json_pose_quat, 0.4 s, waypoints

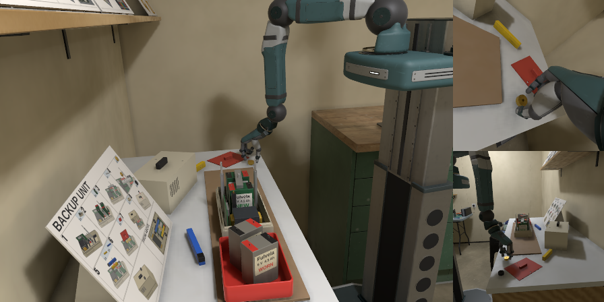R 384 -351 27, -1 -2 -100, 68 -73 0, 23, tips 15 20 125, 15 73 125, 6 43 74. Camera 785 1007 587, -20 -92 -35, -97 23 -5
{"arm": {"position": [0.384, -0.351, 0.027], "rotation": [0.005, 0.931, 0.364, -0.010], "gripper": 0.023, "thumb": [0.015, 0.020, 0.125], "index": [0.015, 0.073, 0.125], "middle": [0.006, 0.043, 0.074]}}

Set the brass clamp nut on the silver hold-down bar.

{"arm": {"position": [0.383, -0.351, 0.017], "rotation": [0.006, 0.932, 0.363, -0.011], "gripper": 0.022}}
